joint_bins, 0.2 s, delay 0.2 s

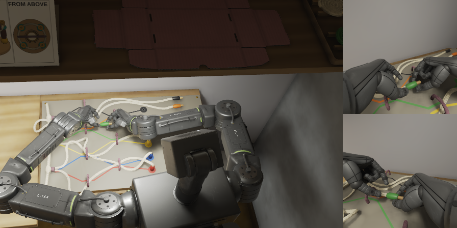R joints 74 19 -95 107 21 -60 131, 510 114 35, 12 67 -73, 99 -17 0, 5, tips 13 27 104, 13 52 106, 5 36 57, -8 35 50, -18 34 46. L joints 69 65 -79 114 73 -36 56, 517 157 58, -7 -57 -82, -99 12 0, 13, tips 13 -21 104, 13 -57 105, 6 -37 59, -8 -35 53, -19 -34 48. Torso joints 688. Base. Camera -323 307 1385, 50 -27 -82, -28 -95 14

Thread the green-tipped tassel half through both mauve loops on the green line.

128 128 128 128 128 128 128 0 128 128 128 128 128 128 128 128 128 128 128 128 128 128 128 125 126 128 128 121 128 134 43 128 128 128 128 128 128 128 128 129 128 129 129 129 128 129 128 128 128 128
